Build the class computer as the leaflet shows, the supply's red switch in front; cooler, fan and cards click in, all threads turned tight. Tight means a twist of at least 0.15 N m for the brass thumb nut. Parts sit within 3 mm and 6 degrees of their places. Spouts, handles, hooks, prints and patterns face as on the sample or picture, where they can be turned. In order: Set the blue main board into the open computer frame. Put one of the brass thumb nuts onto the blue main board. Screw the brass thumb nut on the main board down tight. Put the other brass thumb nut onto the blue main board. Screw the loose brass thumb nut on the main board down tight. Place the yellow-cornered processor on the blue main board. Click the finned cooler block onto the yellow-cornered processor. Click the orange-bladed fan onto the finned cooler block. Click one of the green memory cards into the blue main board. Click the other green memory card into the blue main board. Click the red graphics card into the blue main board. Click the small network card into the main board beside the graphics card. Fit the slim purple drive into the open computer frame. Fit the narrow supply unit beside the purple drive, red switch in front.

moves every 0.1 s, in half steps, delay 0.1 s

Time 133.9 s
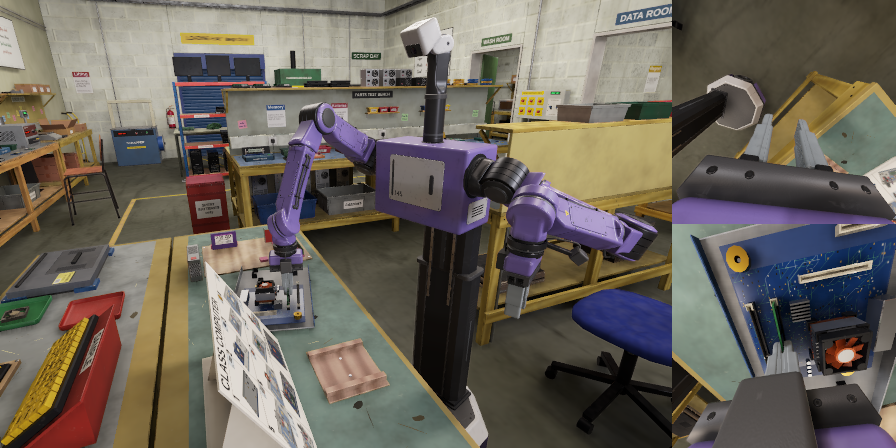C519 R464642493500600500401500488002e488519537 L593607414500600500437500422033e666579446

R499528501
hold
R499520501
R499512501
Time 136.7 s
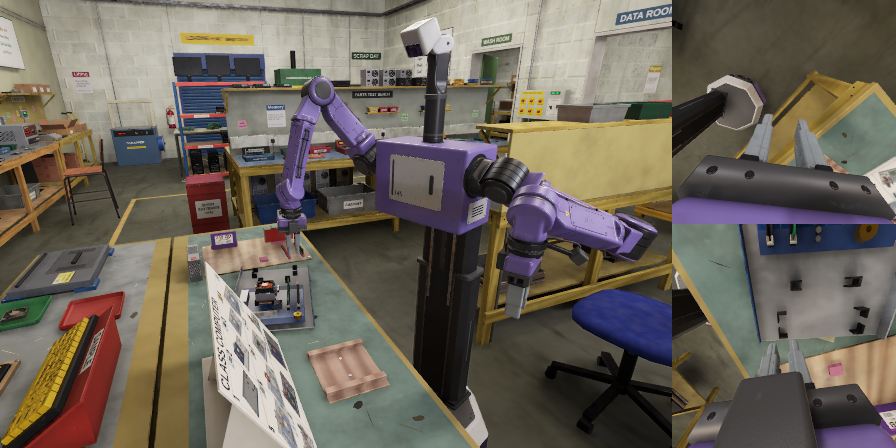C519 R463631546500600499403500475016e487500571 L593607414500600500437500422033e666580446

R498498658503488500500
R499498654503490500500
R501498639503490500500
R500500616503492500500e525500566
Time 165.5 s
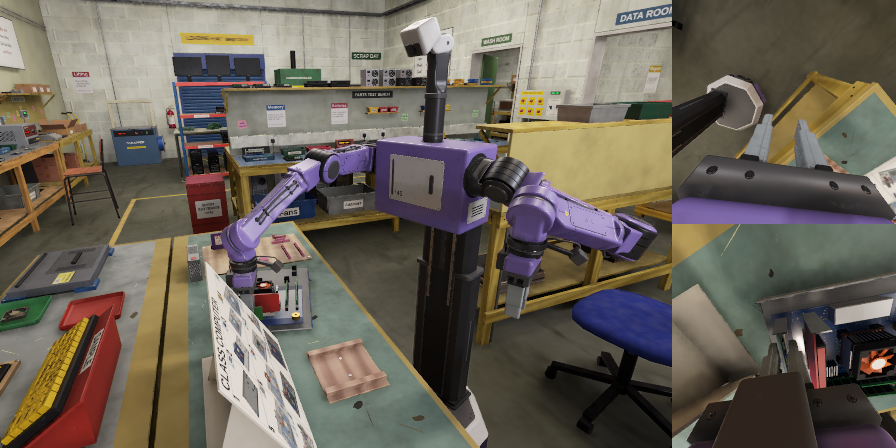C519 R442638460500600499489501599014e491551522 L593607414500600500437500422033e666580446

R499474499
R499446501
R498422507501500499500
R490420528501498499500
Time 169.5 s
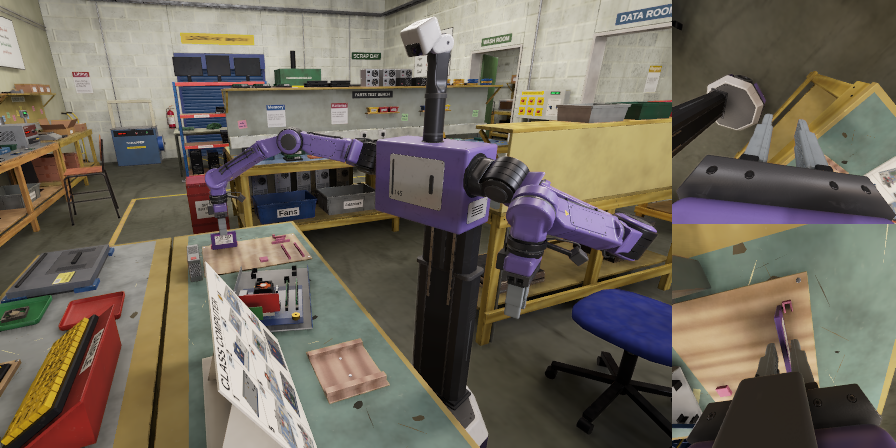C519 R386633596501600500467500594020e461540589 L593607414500600500437500422033e666580446

R501514499500500500479
hold
R500500500
hold
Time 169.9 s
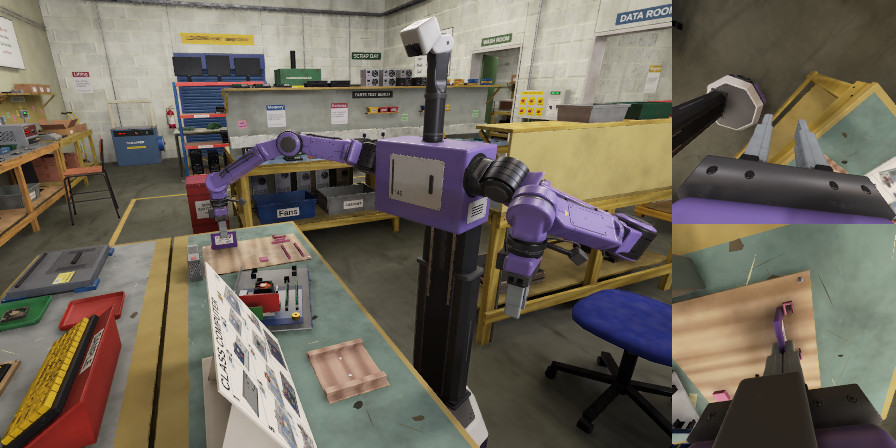C519 R386636596501600500467500594006e460542589 L593607414500600500437500422033e666580446

hold
R500490500
R500476500
R503454497
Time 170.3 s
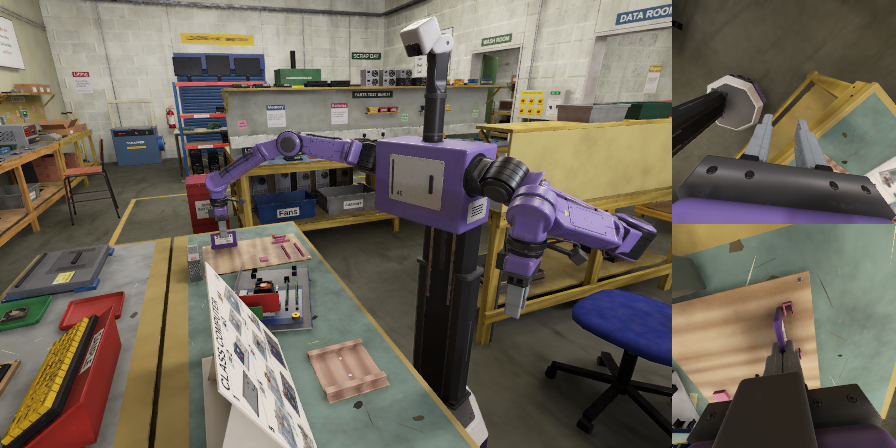C519 R386635596501600500467500594006e460542589 L593607414500600500438500422033e666580446

R505436493
R518442478500502500500
R533460459500504500500
R556480431501506499500
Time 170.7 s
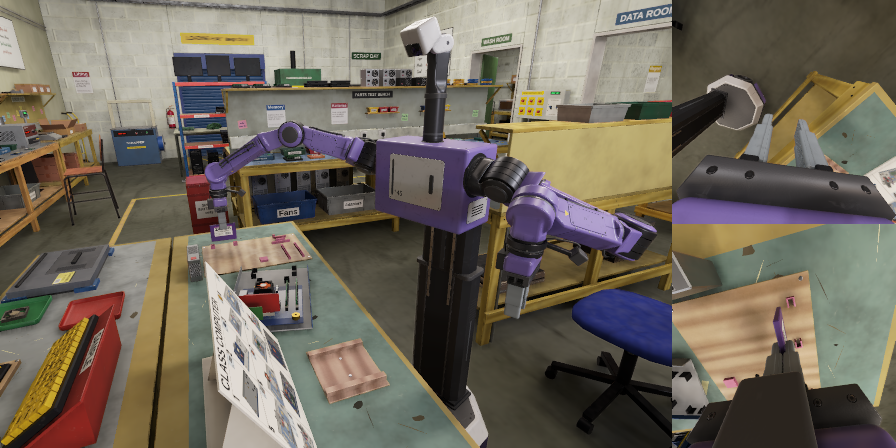C519 R388626594500600500467500595006e462534589 L593607414500600500438500422033e666579446

R574490409501508499500
R586494393501510499500
R594494386500510500500
R597496383500510500500
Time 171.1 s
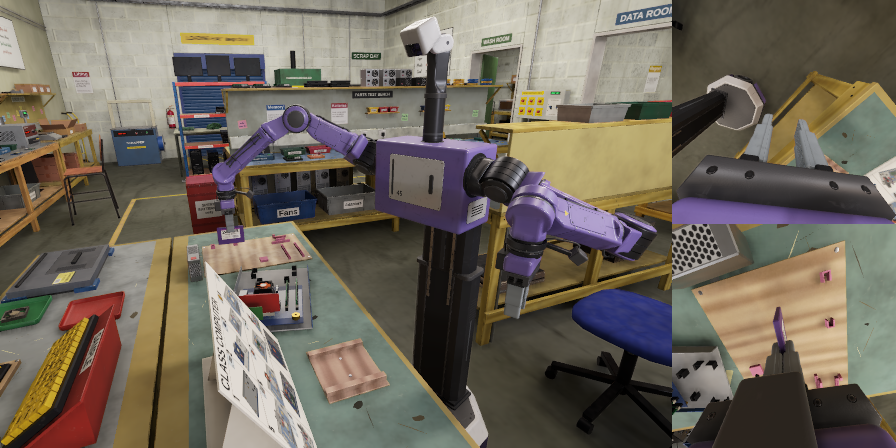C519 R401624577500600501472499596006e468521581 L593607414500600500438500422033e666579446

R597496383499510499500
R595496382499510499500
R595496382499510499500
R595498382499510499500
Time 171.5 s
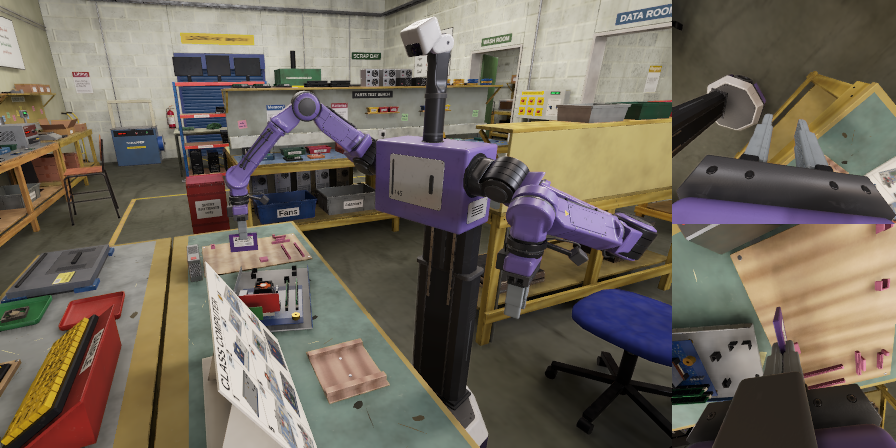C519 R419623556500600500479499598006e476510569 L593607414500600500437500422033e666579446

R595498382499510499500
R594496380499510499500
R592496384499510499500 L500500500
R582498399499508499500
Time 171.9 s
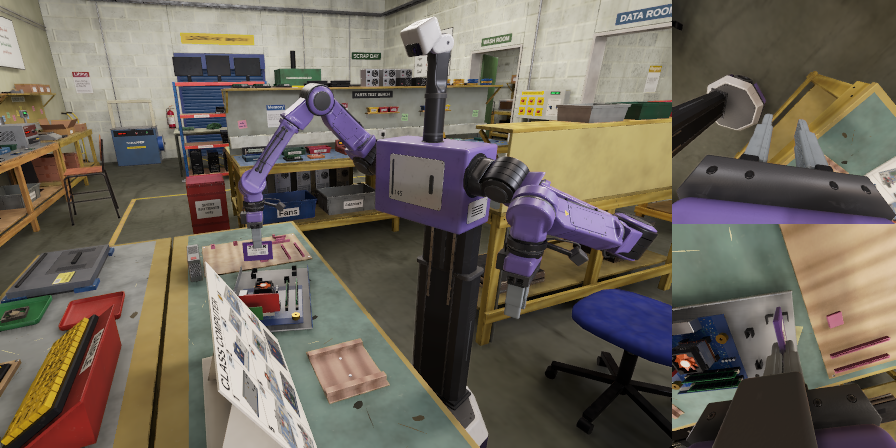C519 R436622535500600500485500599006e487505556 L593607414500600500437500422033e666579446

R567500416499508499500
R547512442
R526528466
R512538486
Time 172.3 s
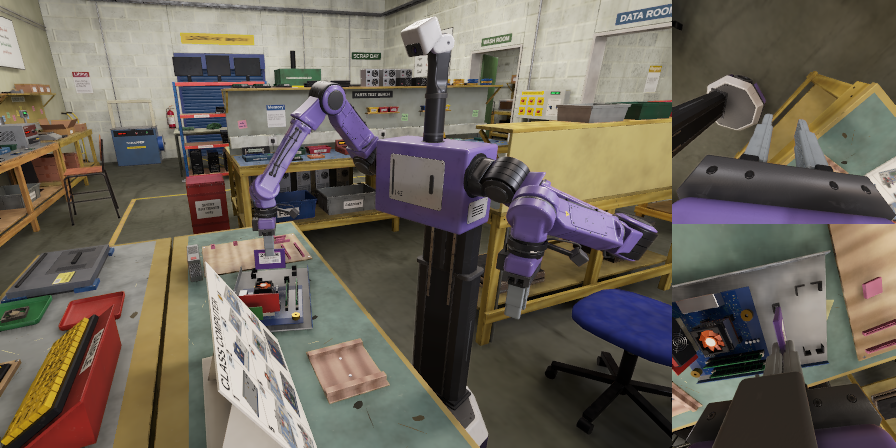C519 R447623521500600500489500599006e495504547 L593608414500600500437500422033e666579446

R502538496500500500500
R499526499
R500512500
hold
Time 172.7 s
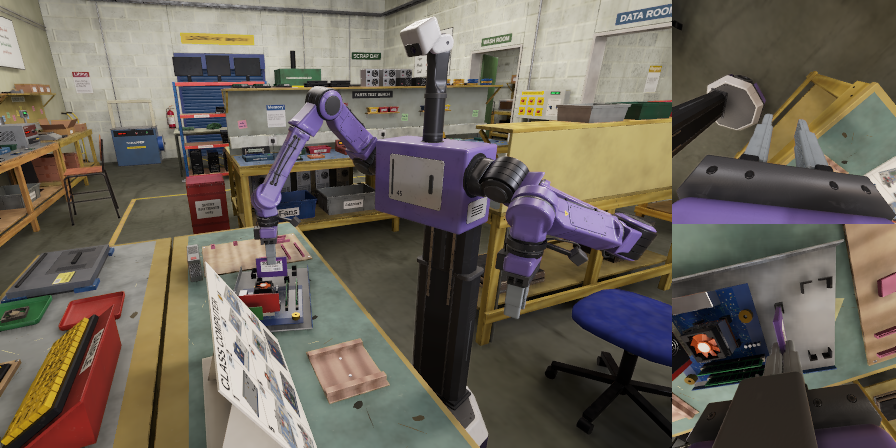C519 R448629520500600500490500599006e493507544 L593607414500600500437500422033e666580446

hold
hold
R500508503
R501516504500498500500
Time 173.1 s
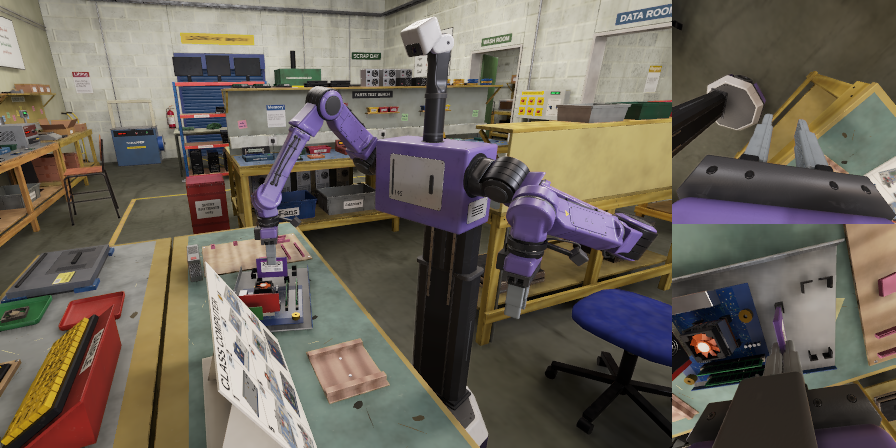C519 R448629520500600500489500599006e493507544 L593607414500600500438500422033e666580446

R501522504
R501524501
R499526501
R499522501
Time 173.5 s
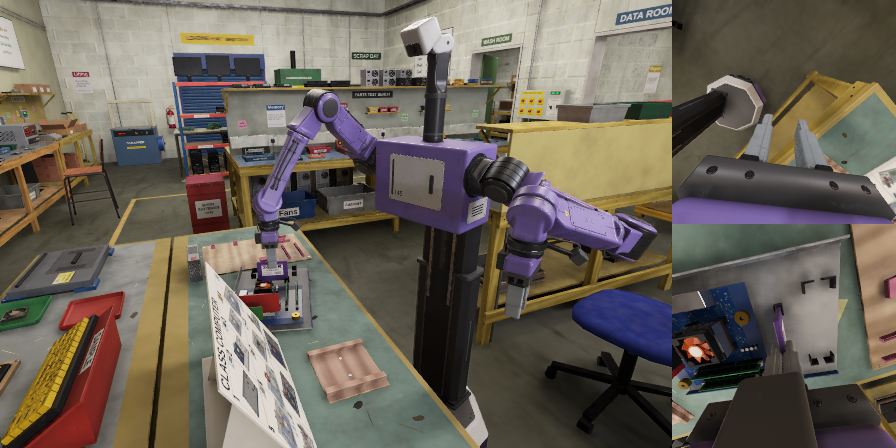C519 R448633520500600500489500599006e491509543 L593607414500600500438500422033e666580446

R500514500
R500506500
hold
hold
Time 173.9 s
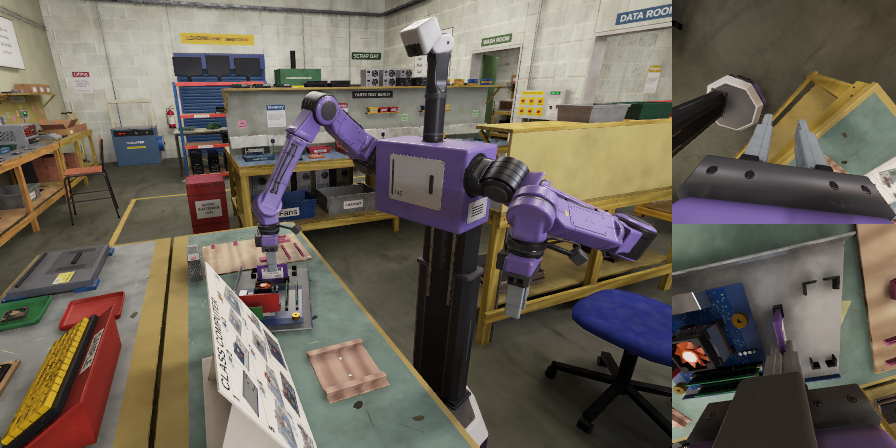C519 R448636520500600500489500599006e490511542 L593607414500600500437500422033e666580446

hold
R499502501499500501515
hold
hold
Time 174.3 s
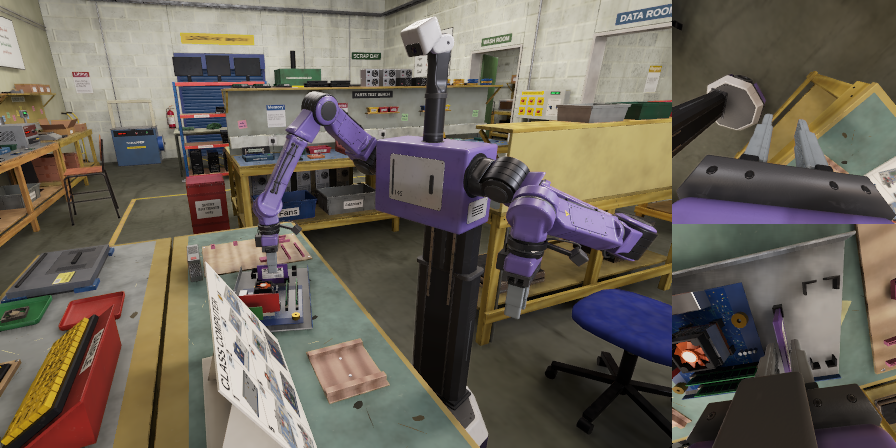C519 R448636521500600500489500599021e490511543 L593608414500600500437500422033e666580446

hold
hold
R500490500
R500476500
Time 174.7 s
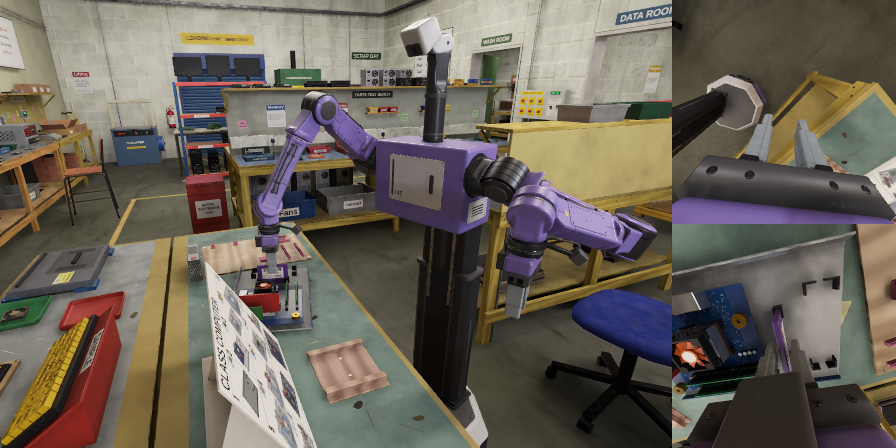C519 R448636521500600500489500599021e489511543 L593607414500600500437500422033e666580446

R500454500
R500440500
R500442500e531470507
R500458500e525478504
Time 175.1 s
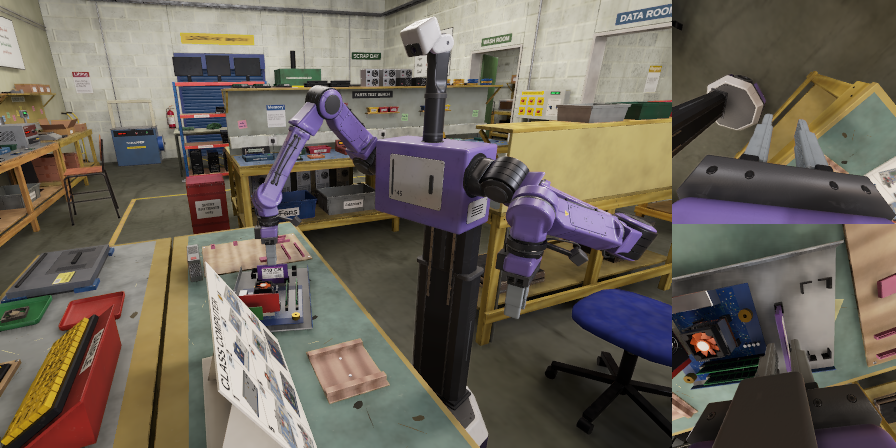C519 R448628520500600499489501599021e493507545 L593607414500600500437500422033e666579446

R500478500e514488501
R500492500e504496502
hold
hold
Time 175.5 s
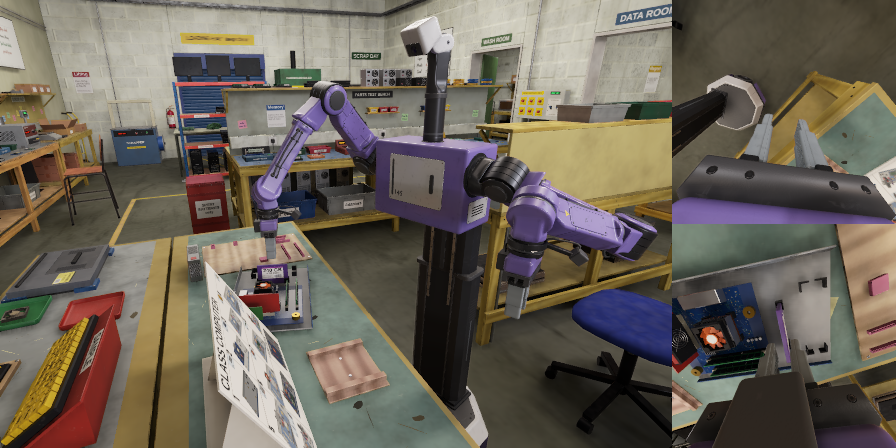C519 R448623521500600500489500599021e496504545 L593608414500600500437500422033e666579446

hold
hold
B500500503
B500500513
B500500529
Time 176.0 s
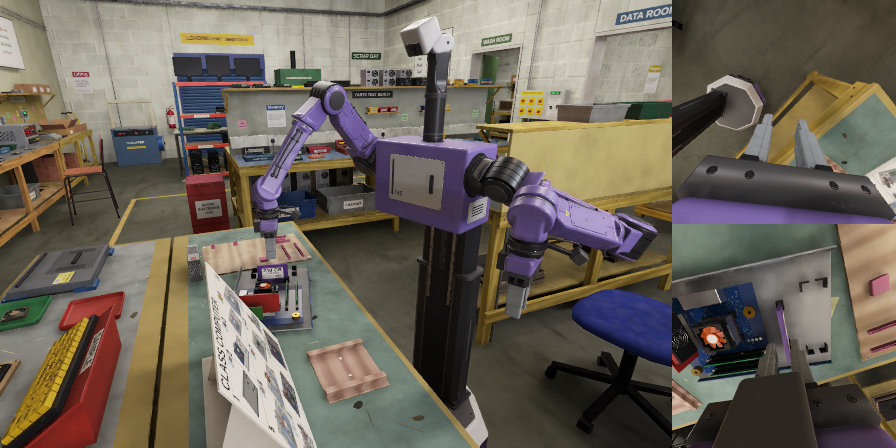C519 R448623520500600500488500599021e496504545 L594607414500600500438500422033e666579446

R503500497 L503500500 B500500546
R504498496 B500500559
B500500566
L503500500 B500500567
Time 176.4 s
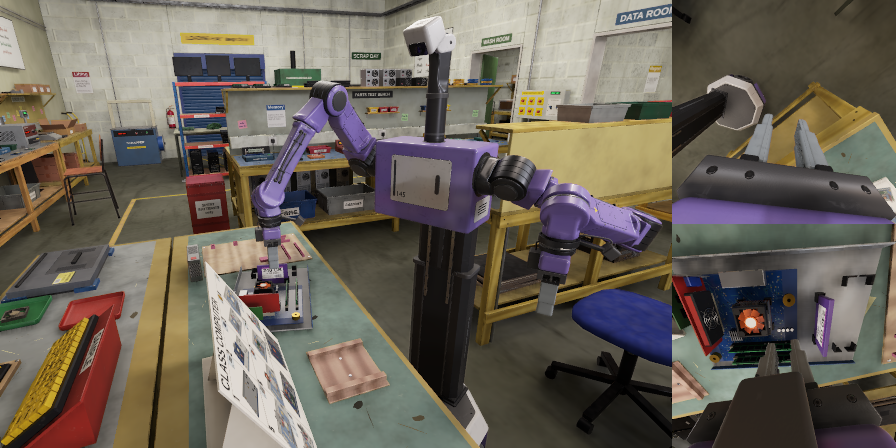C519 R454624500500600499474501597021e497504534 L613607417500600500450500413033e678579457

B500500562
B500500554
B500500541
B500500525
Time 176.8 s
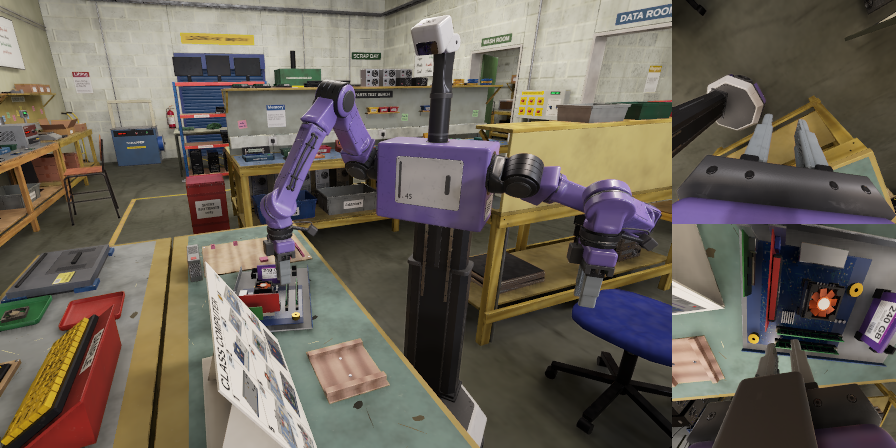C519 R465623477500600500457500590021e501504518 L636607424500600500466500406033e694580476

L497500500 B500500509
R496502504
hold
hold
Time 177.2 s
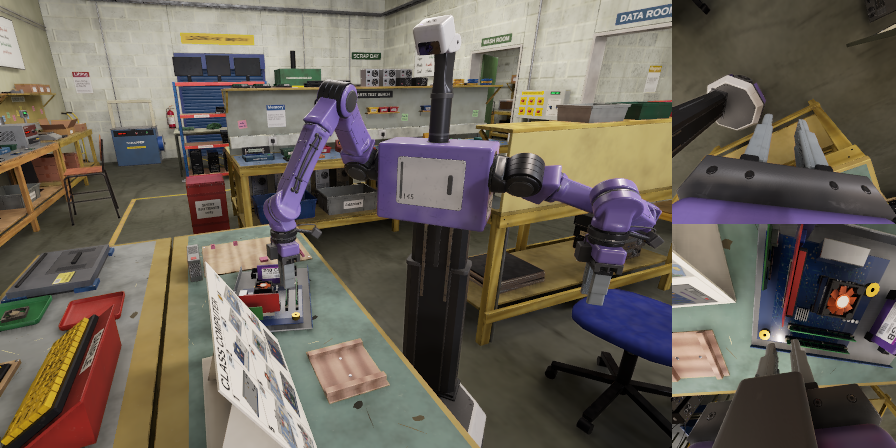C519 R467623474500600500454500589021e503504514 L640608426500600500469500405033e697580481

L500500500
R501498499
hold
hold
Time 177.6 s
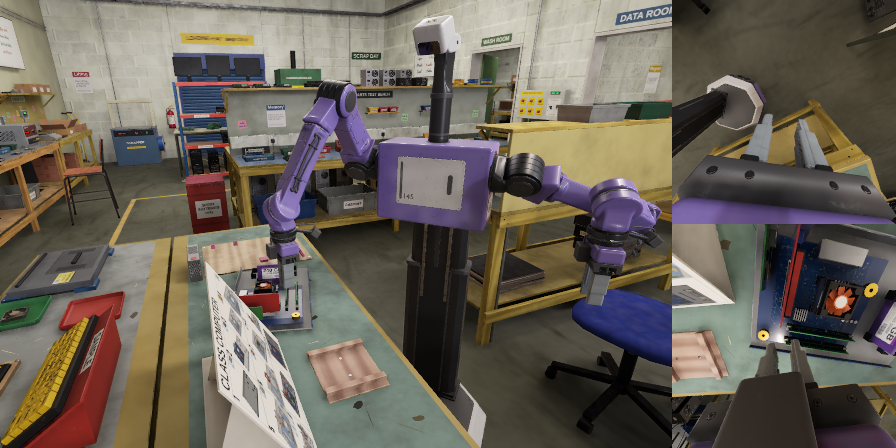C519 R466623474500600500454500589021e502504514 L640608426500600500469500405033e697580481

hold
R497488503500502500530
R491478508500504500500
R470476524500516500500
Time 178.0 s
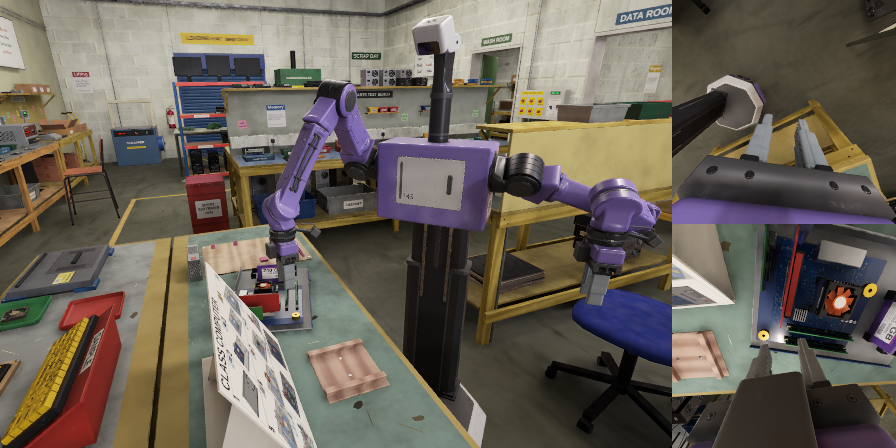C519 R466622474500600499455501589050e502504514 L639608426500600500469500405033e697580481

R447484543501528499500
R417492564501542499500
R395498581500552500500
R383502592500558500500
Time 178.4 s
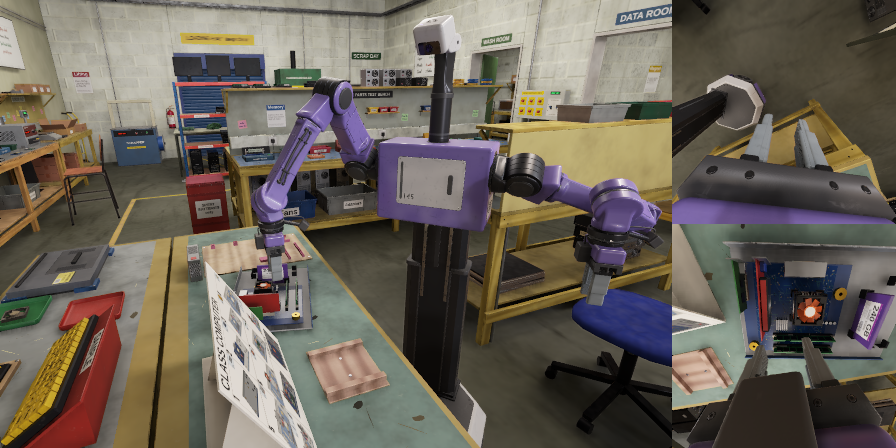C519 R455619482501600500473500596051e499502518 L640608426500600500469500405033e697580481

R380502594500562500500
R379500596501562501500
R380500597501562501500
R379498596501562501500
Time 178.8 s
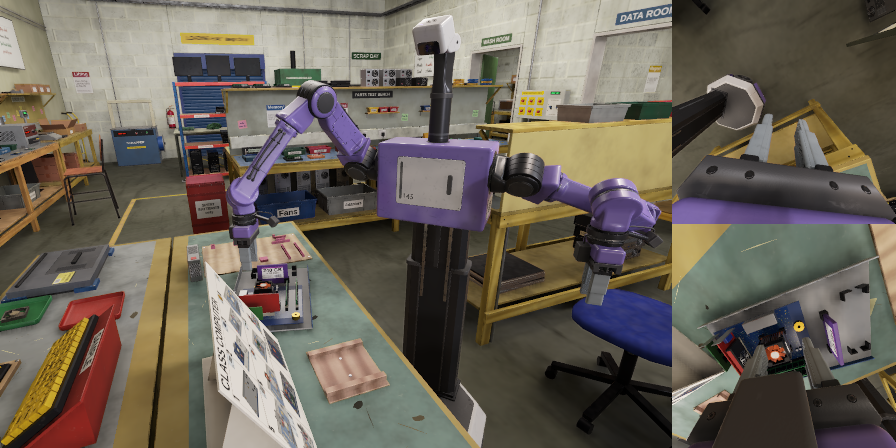C519 R434620499501600500511500599051e488504523 L639608426500600500469500405033e697580481

R379500596501564501500
R377500597501564501500
R379500596500562500500
R378500594500562500500
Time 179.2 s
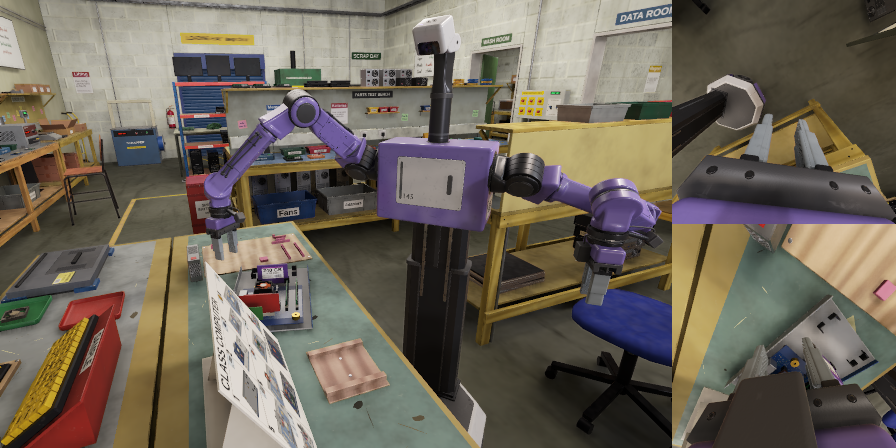C519 R411619517501600500549500587051e477510528 L639608426500600500469500405033e697580481

R378500594501562501500
R379500596501562501500
R383500592501560501500
R395500581501554501500
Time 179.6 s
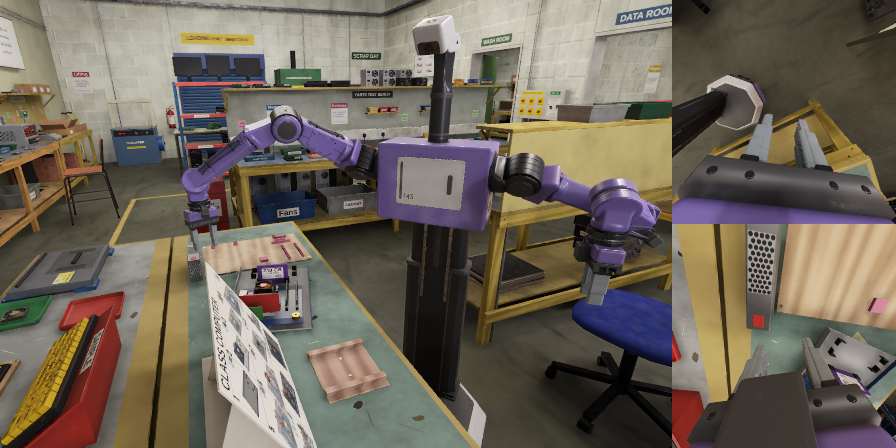C519 R389619534501600500579499562051e464522535 L639608426500600500469500405033e697580481

R412502566500544503500
R441514545500530503500
R466530525500518503500
R485538508
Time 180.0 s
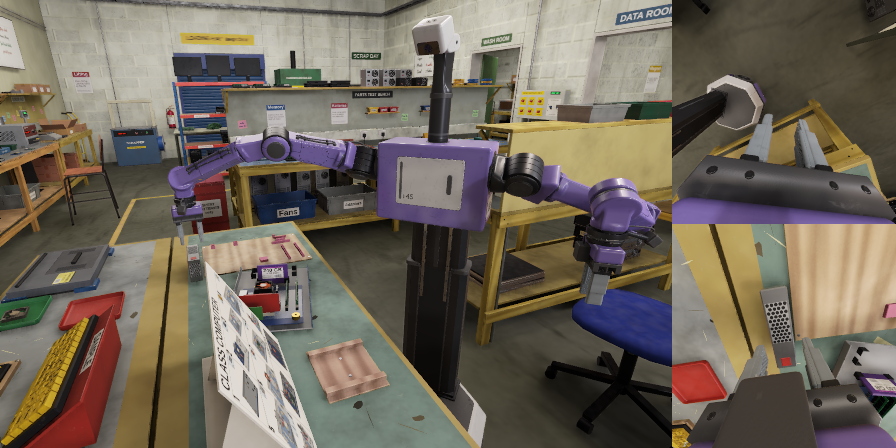C519 R375621545501600500592499539051e454537544 L639607426500600500469500405033e697580481

R496536501
R499524499
hold
hold
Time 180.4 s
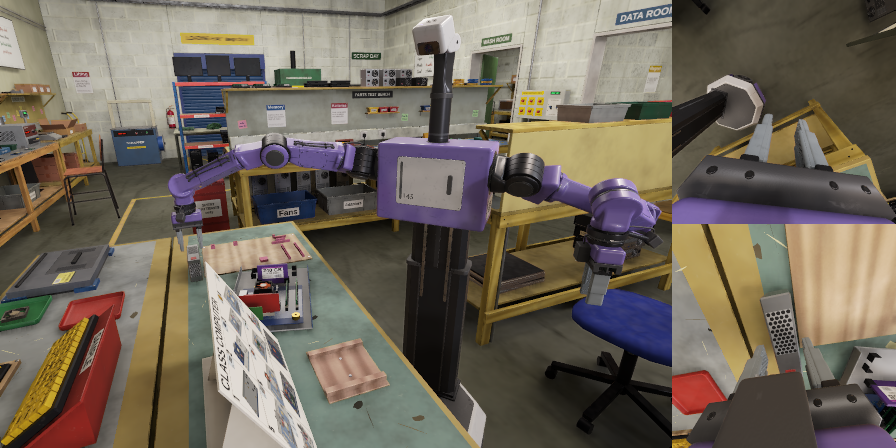C519 R374627546500600500593500538051e453543546 L639608426500600500469500405033e697580481

hold
R501506499
R503516497
R504530499
R503538500
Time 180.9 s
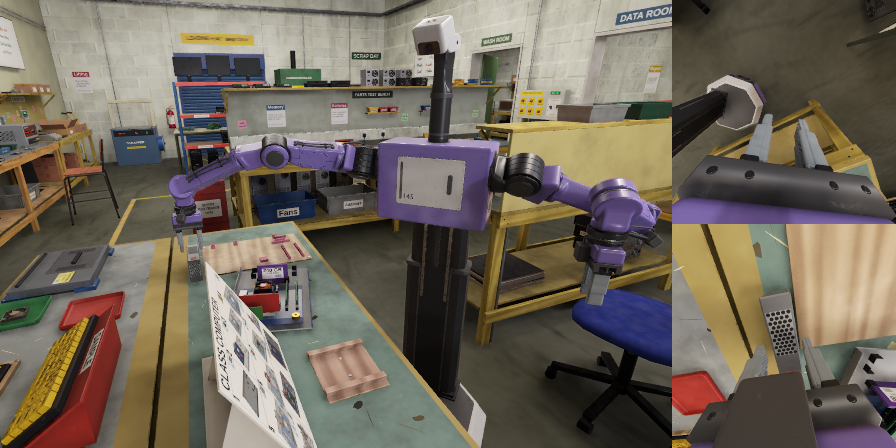C519 R374628546500600500593500538051e453543546 L639608426500600500469500405033e697580481

R501536501
R500528500
hold
R500506500500500500460
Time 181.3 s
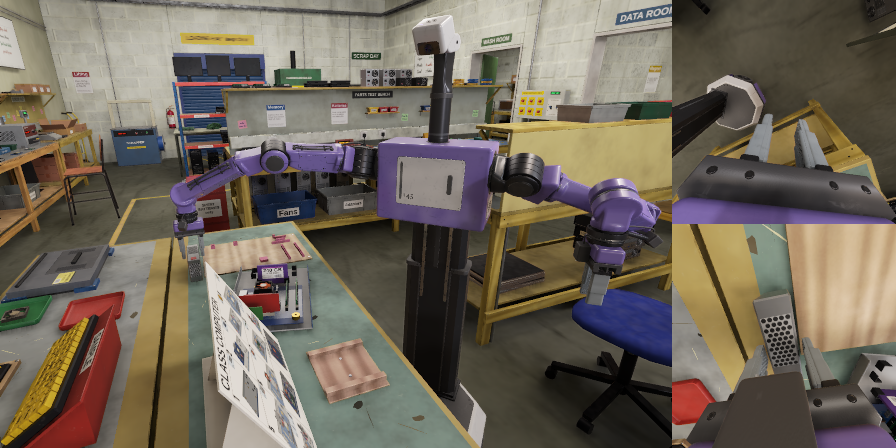C519 R374634546500600500593500538051e452547545 L639607426500600500469500405033e697580481

R500500500500500500460
R500500500500500500461
hold
R500498500
R500488500
R501472499
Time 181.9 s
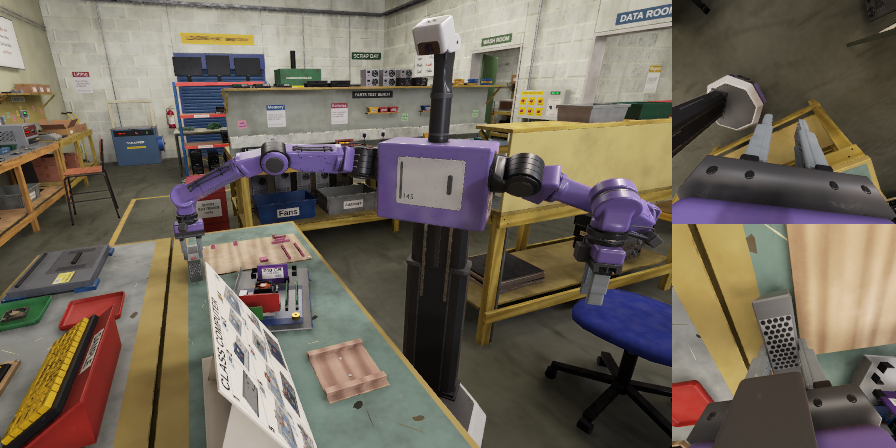C519 R374635546500600500593500538039e452548546 L639608426500600500469500405033e697580481

R504442499500496500500
R514414495499492501500e515430487
R544410492499480501500
R576416488501464501500
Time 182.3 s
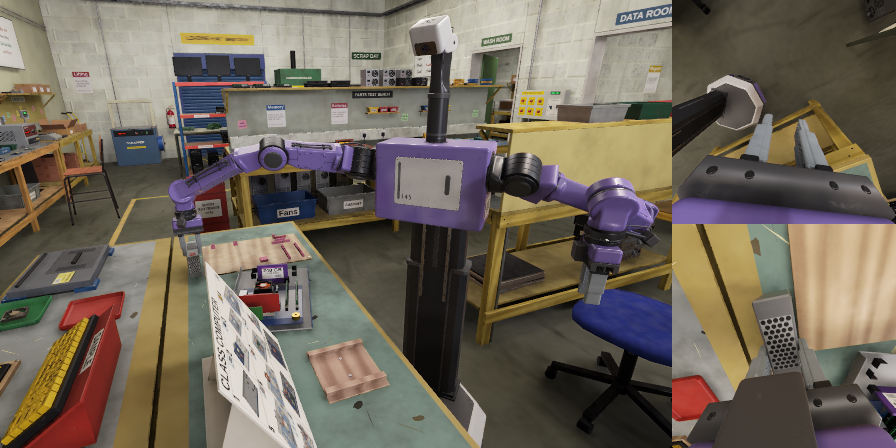C519 R374630546501600500592499540039e453542545 L638607426500600500469500405033e697579481

R610444484501448501500
R633466483500434500500
R648482482499428499500
R653484481500424497500
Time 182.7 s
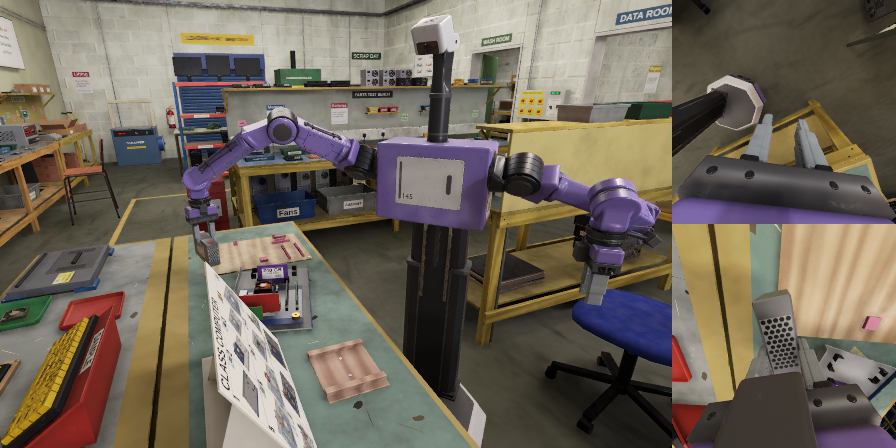C519 R391621543499600500576501564039e463520539 L639607426500600500469500405033e697579481

R654486480501424499500
R655486478501424499500
R654488477500424497500
R648488479500426497500
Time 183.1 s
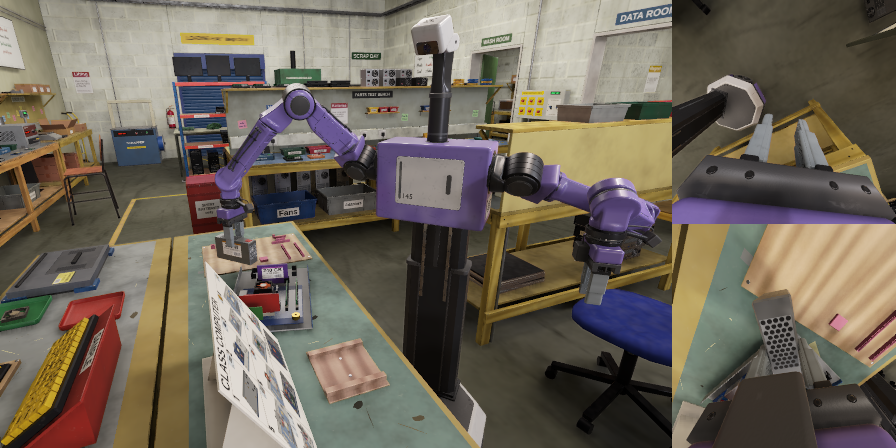C519 R418620540499600500538500592039e476504539 L639607426500600500469500405033e697579481

R628488484499436499500
R604492487499450499500
R569506489499466499500
R538522495501482499500
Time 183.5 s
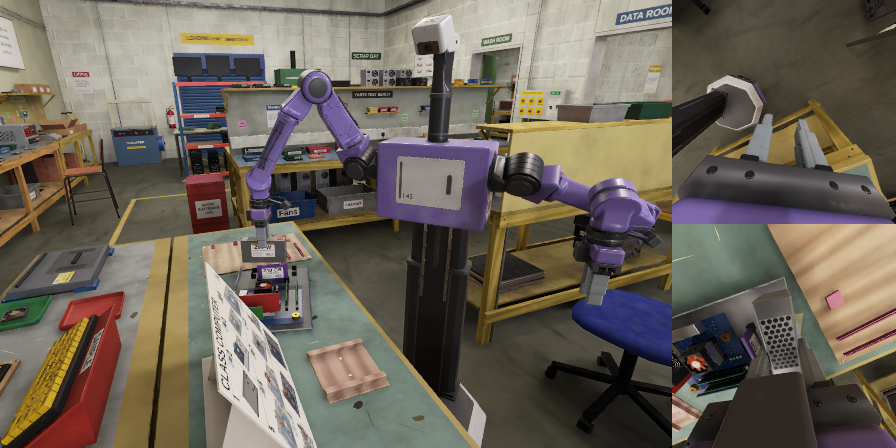C519 R441620537499600500498500600039e487495543 L639607426500600500469500405033e697579481

R516530497501492499500
R504526499
R501512499
hold
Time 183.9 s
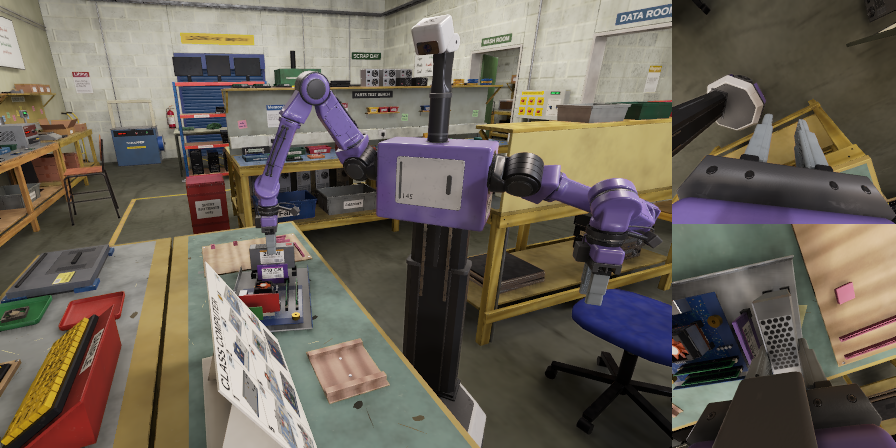C519 R446626536500600500489500599039e484497543 L639607426500600500469500405033e697579481

R506490500
hold
hold
hold
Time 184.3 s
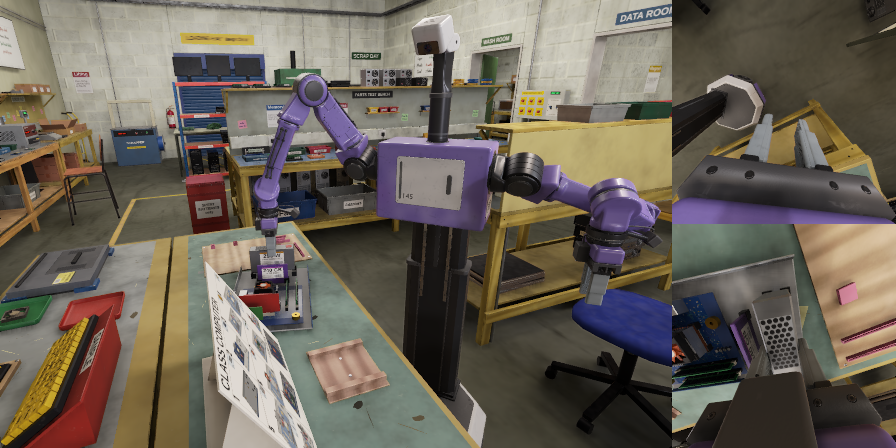C519 R446628536500600500489500599039e483497542 L639607426500600500469500405033e697579481

hold
R506488500
hold
R506486500
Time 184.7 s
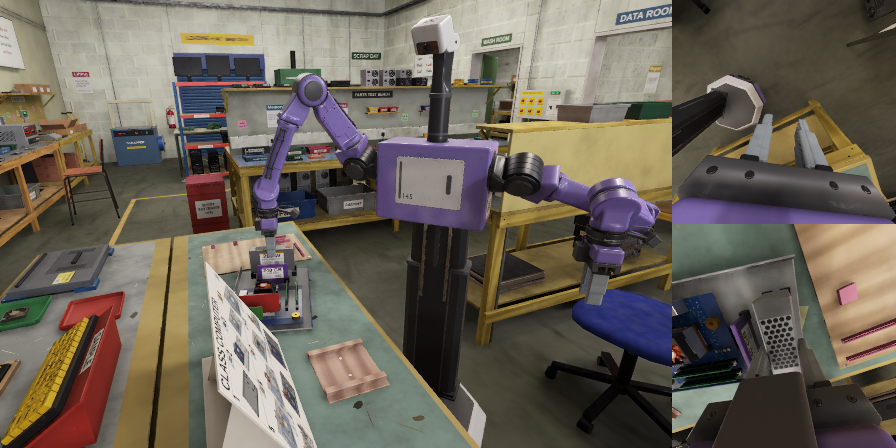C519 R446628536500600500489500599039e483497542 L639607426500600500469500405033e697579481

hold
hold
hold
R504496502499500501500
R504502502
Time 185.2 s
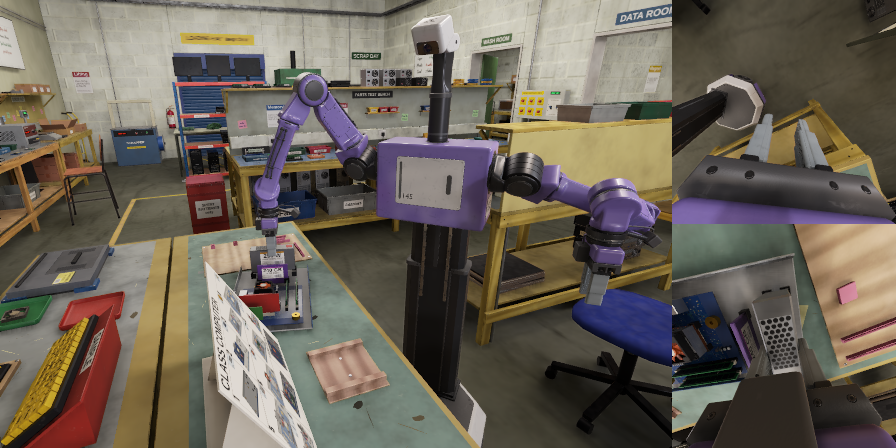C519 R446627536500600500489500599039e483497542 L639607426500600500469500405033e697579481

R506510503
R501512501
R501512501
R503508500
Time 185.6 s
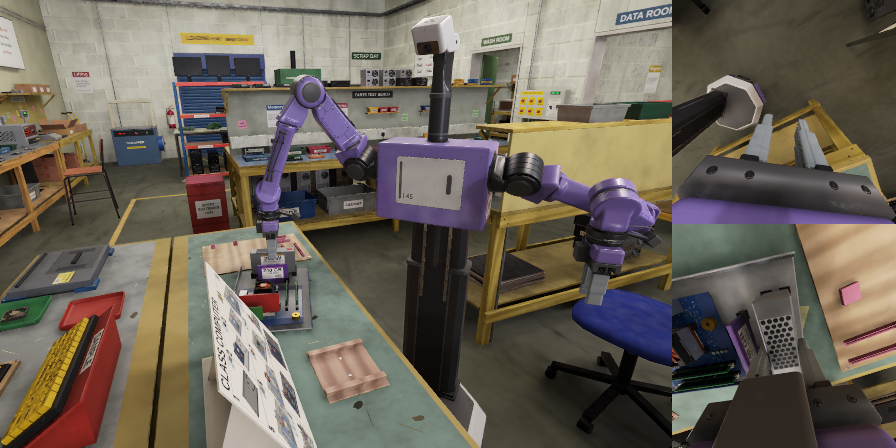C519 R446631537500600500489500599039e481499543 L639607426500600500469500405033e697579481

R503500500
hold
hold
hold
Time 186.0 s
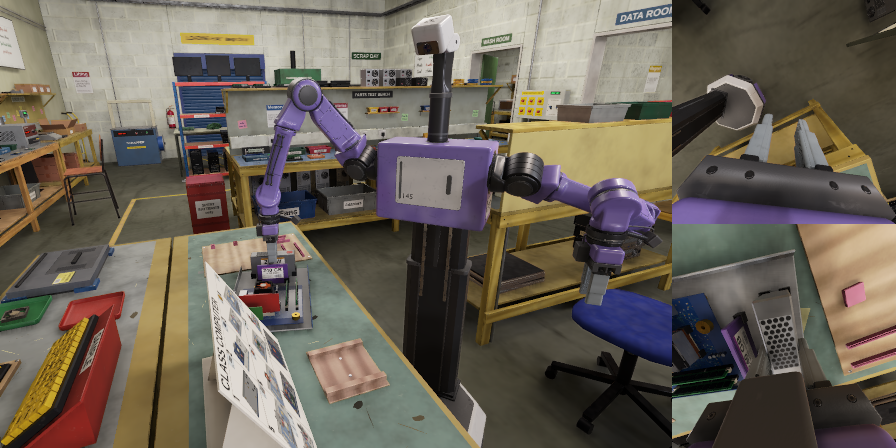C519 R446633537500600500489500599039e479501542 L639607426500600500469500405033e697579481

R503500500500500500512
hold
hold
hold
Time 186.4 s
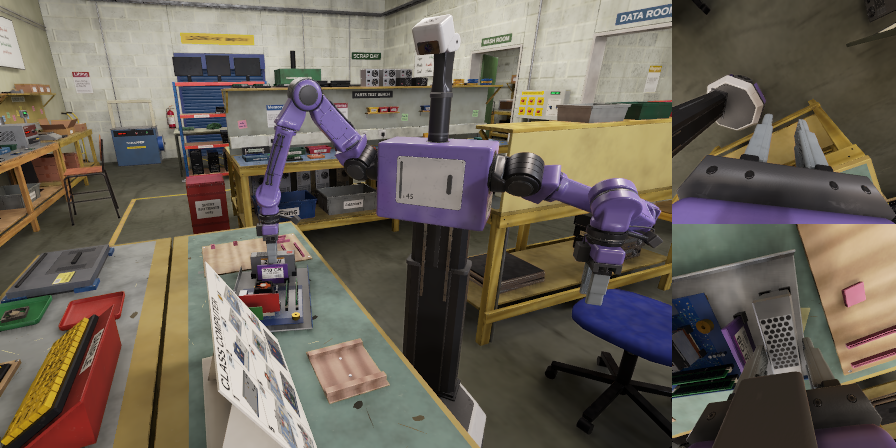C519 R446633537500600500489500599051e479501542 L639608426500600500469500405033e697579481

R500500500
R500490500
R501472501
R503444503
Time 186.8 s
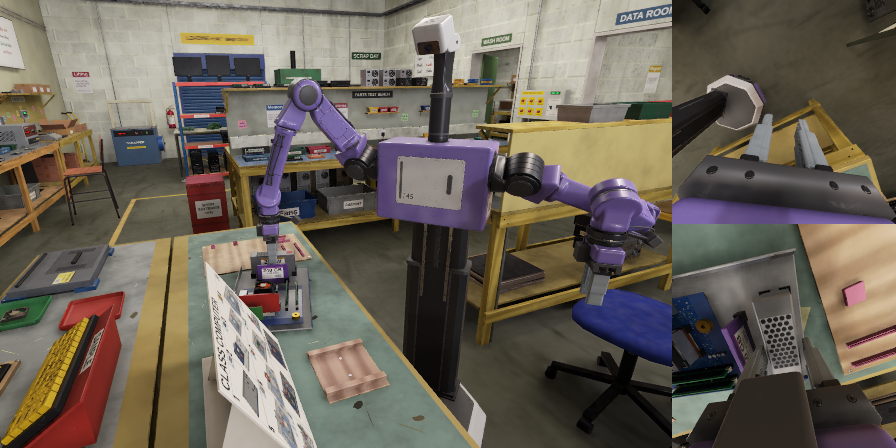C519 R446633536500600500489500599051e479500542 L639608426500600500469500405033e697580481

R503420506
R506398522
R512390546500500500529e601446528
R520404579e600458518
